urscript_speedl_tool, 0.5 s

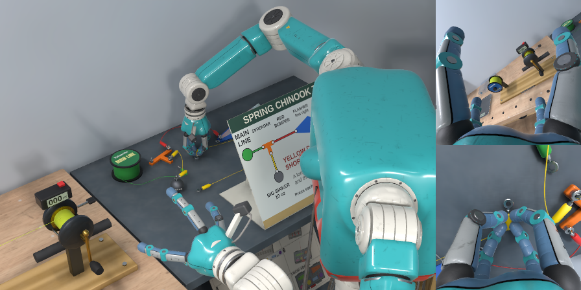R -93 1238 1746, 0 100 1, -65 -1 76, 8, tips 0 -10 121, 11 0 122, 0 11 122, -12 0 122. L -89 827 942, -64 7 76, 76 -5 64, 126, tips 0 73 123, 73 0 123, 0 -73 123, -73 0 123. Base. Camera 1258, -1 57 82, 100 3 0

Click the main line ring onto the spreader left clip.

speedl(in_tool([0.027, -0.070, -0.007, 0.00, 0.00, 0.91]), a=5) # right
rq_move(255) # right
set_thumb([0.000, 0.000, 0.000]) # right
set_index([0.000, 0.000, 0.000]) # right
set_middle([0.000, 0.000, 0.000]) # right
set_ring([0.000, 0.000, 0.000]) # right
speedl(in_tool([0.000, 0.000, 0.000, 0.00, 0.00, 0.00]), a=5) # left
rq_move(0) # left
set_thumb([0.000, 0.000, 0.000]) # left
set_index([0.000, 0.000, 0.000]) # left
set_middle([0.000, 0.000, 0.000]) # left
set_ring([0.000, 0.000, 0.000]) # left
set_base([0.000, 0.000, 0.000])
